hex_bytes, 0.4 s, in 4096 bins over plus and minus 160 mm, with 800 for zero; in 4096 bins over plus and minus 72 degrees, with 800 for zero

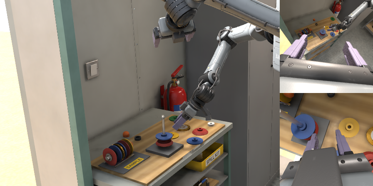R 124 724 1746, -65 75 13, 19 0 98, 48. L 86 222 1244, -8 54 84, 99 -9 14, 94. Base. Camera 835, -2 30 95, 100 7 0

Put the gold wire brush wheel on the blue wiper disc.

6E1C4E8457207E99027E1800800800800800800000800800800
